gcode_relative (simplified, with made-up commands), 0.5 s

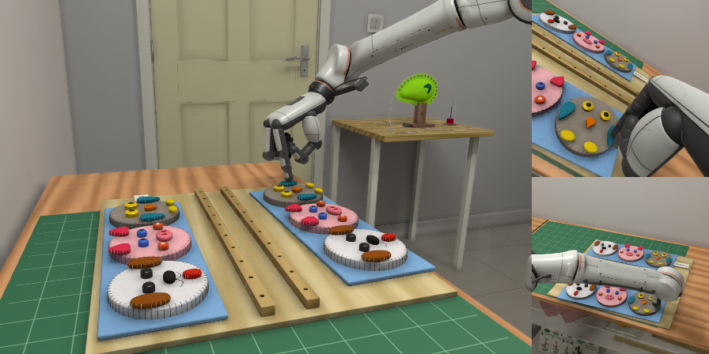R 552 -434 58, 8 13 -99, 100 3 9, 0, tips 30 63 114, 25 67 177, 9 62 105, -14 57 94, -32 55 85. Base. Camera 909 497 321, -30 -92 -26, -95 31 1

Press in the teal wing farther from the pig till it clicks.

G91 G1 X-4.6 Y1.0 Z-16.7
